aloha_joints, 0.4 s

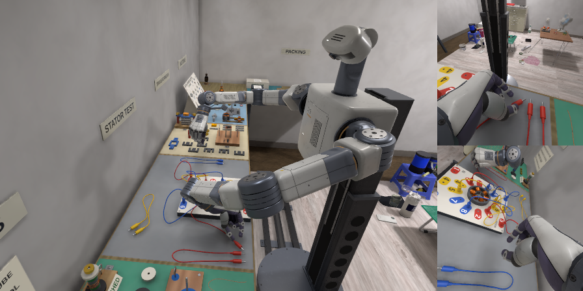R joints 47 65 -46 97 99 -69 -44, 522 -314 157, -1 0 -100, 43 90 0, 8, tips 15 30 125, 15 63 125, 6 43 74, -10 40 66, -21 39 59. L joints 79 17 -115 71 120 -100 -92, 411 165 39, -25 56 -79, 91 41 0, 8, tips 15 -31 125, 16 -64 125, 7 -43 74, -10 -40 66, -22 -39 59. Torso joints 718. Base. Camera 550 777 744, -9 -87 -48, -100 9 3
[1.377, 0.301, -2.011, 1.243, 2.098, -1.751, -1.600, 0.08, 0.015, -0.031, 0.125, 0.016, -0.064, 0.125, 0.007, -0.043, 0.074, -0.010, -0.040, 0.066, -0.022, -0.039, 0.059, 0.826, 1.141, -0.798, 1.692, 1.733, -1.196, -0.770, 0.09, 0.015, 0.030, 0.125, 0.015, 0.063, 0.125, 0.006, 0.043, 0.074, -0.010, 0.040, 0.066, -0.021, 0.039, 0.059, 0.718, 0.000, 0.000, 0.000]

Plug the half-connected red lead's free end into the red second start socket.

[1.328, 0.309, -2.021, 1.217, 2.059, -1.726, -1.629, 0.00, 0.015, -0.037, 0.125, 0.016, -0.059, 0.125, 0.006, -0.043, 0.073, -0.010, -0.040, 0.065, -0.022, -0.040, 0.059, 0.825, 1.141, -0.797, 1.692, 1.733, -1.196, -0.771, 0.08, 0.015, 0.030, 0.124, 0.016, 0.064, 0.125, 0.006, 0.043, 0.074, -0.010, 0.040, 0.066, -0.021, 0.039, 0.059, 0.718, 0.000, 0.000, 0.000]
